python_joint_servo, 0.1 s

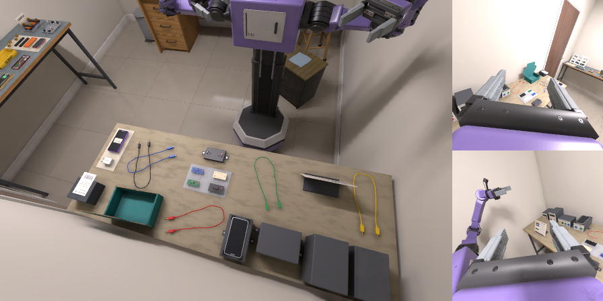R joints 164 94 63 141 120 44 -7, 348 -131 1411, 48 87 -12, 86 -49 -14, 87. L joints 146 94 79 111 112 58 -35, 471 335 1463, 76 -64 -9, -65 -76 -4, 87. Torso joints 831. Base. Camera 1098 209 1851, -39 -23 -89, -32 94 -10
right.servo_j([2.857, 1.642, 1.106, 2.458, 2.097, 0.764, -0.121])
right.gripper.move(0.087)
left.servo_j([2.540, 1.643, 1.377, 1.933, 1.962, 1.017, -0.608])
left.gripper.move(0.087)
torso.move(0.831)
base.move(0.000, 0.000, 0.000)

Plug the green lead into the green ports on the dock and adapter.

right.servo_j([2.793, 1.529, 1.080, 2.355, 1.935, 0.836, -0.084])
right.gripper.move(0.082)
left.servo_j([2.507, 1.718, 1.347, 2.027, 1.903, 1.022, -0.527])
left.gripper.move(0.082)
